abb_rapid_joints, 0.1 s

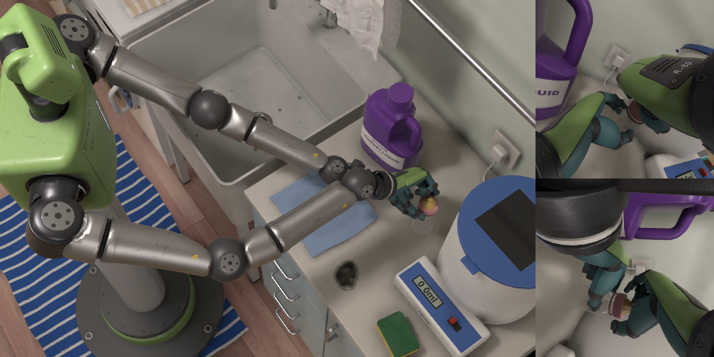R joints 67 11 -60 47 28 -39 -29, 843 -122 980, 62 -44 -65, 58 82 0, 39, tips 15 10 124, 15 83 125, 7 43 74, -10 40 66, -22 39 58. L joints 61 -17 -45 14 -60 -9 174, 824 -120 939, 53 -78 -33, -83 -56 0, 43, tips 15 -32 124, 24 -91 125, 6 -89 125, -10 -43 56, -22 -41 51. Camera 491 -801 2510, -1 45 -89, 100 -7 -5
T_ROB_R: MoveAbsJ [67.3,11.1,-59.6,47.5,27.9,-38.6,-29.2], vmax, fine, tool0;
T_ROB_R: g_MoveTo 38.8;
T_ROB_R: Set_thumb [15.3,9.5,124.2];
T_ROB_R: Set_index [14.8,83.4,125.5];
T_ROB_R: Set_middle [6.6,43.3,73.7];
T_ROB_R: Set_ring [-9.7,40.1,65.6];
T_ROB_R: Set_little [-21.5,38.6,58.2];
T_ROB_L: MoveAbsJ [61.5,-16.6,-44.7,13.8,-59.9,-9.4,173.6], vmax, fine, tool0;
T_ROB_L: g_MoveTo 42.5;
T_ROB_L: Set_thumb [15.2,-32.3,124.4];
T_ROB_L: Set_index [23.8,-90.9,125.2];
T_ROB_L: Set_middle [6.2,-88.8,125.1];
T_ROB_L: Set_ring [-9.9,-42.5,56.1];
T_ROB_L: Set_little [-21.7,-41.3,50.8];

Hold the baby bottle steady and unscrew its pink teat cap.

T_ROB_R: MoveAbsJ [67.4,9.1,-59.1,46.1,21.1,-41.5,-21.9], vmax, fine, tool0;
T_ROB_R: Set_thumb [15.3,9.6,124.2];
T_ROB_R: Set_index [14.8,83.5,125.5];
T_ROB_R: Set_middle [6.6,43.3,73.9];
T_ROB_R: Set_ring [-9.7,40.1,66.2];
T_ROB_R: Set_little [-21.3,38.5,58.6];
T_ROB_L: MoveAbsJ [61.5,-16.6,-44.7,13.8,-60.0,-9.4,173.6], vmax, fine, tool0;
T_ROB_L: g_MoveTo 27.8;
T_ROB_L: Set_thumb [18.3,-56.4,115.4];
T_ROB_L: Set_index [22.6,-78.5,125.4];
T_ROB_L: Set_middle [5.9,-77.3,123.9];
T_ROB_L: Set_ring [-10.4,-42.0,56.7];
T_ROB_L: Set_little [-21.3,-41.3,50.7];
